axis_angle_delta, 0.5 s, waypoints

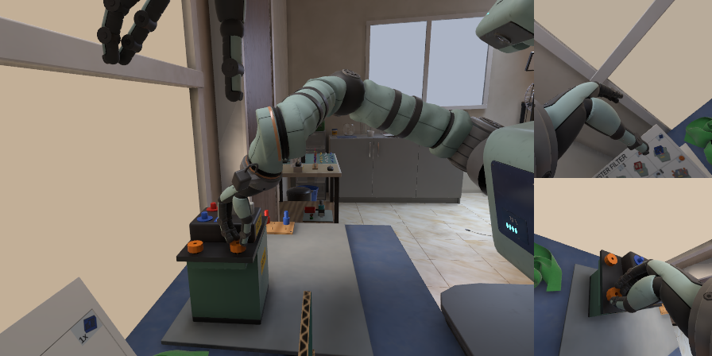R 560 1 198, -2 0 -100, 80 -60 -1, 14, tips 13 26 105, 20 54 105, 5 52 105. L 537 242 444, 34 0 -94, -94 0 -34, 81, tips 13 10 103, 18 -89 104, 3 -90 105. Base. Camera 426 501 413, 15 -96 -22, -99 -15 -4

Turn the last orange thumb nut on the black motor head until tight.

right position: 0.0 -0.3 0.4; rotation: 0.01 -0.01 1.00 61.8; gripper: 1.4; thumb: -0.1 0.0 0.0; index: 0.0 -0.1 0.0; middle: 0.0 0.1 0.0
left position: 0.1 -0.3 0.1
base: 0.0 0.0 0.0
